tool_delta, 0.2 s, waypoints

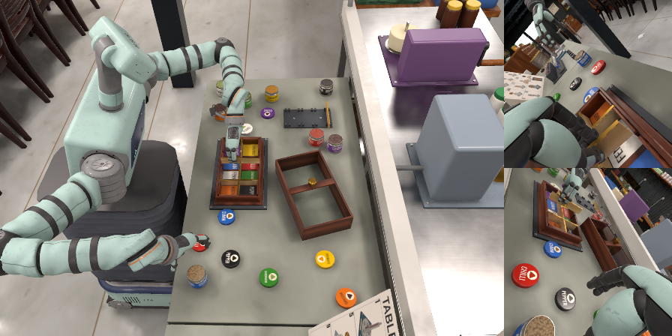R -207 920 487, 0 100 0, 73 0 68, 81, tips 13 -10 103, 20 89 104, 6 90 105. L -114 1001 878, 0 99 -10, 3 10 99, 0, tips 13 -32 104, 20 -43 106, 5 -44 105. Base. Camera 1873, -4 77 64, 100 5 0

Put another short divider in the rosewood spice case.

R500500500500500500500t500500500i500500500m500500500 L501500501500500501500t505468481i494519490m499514491 B500500500
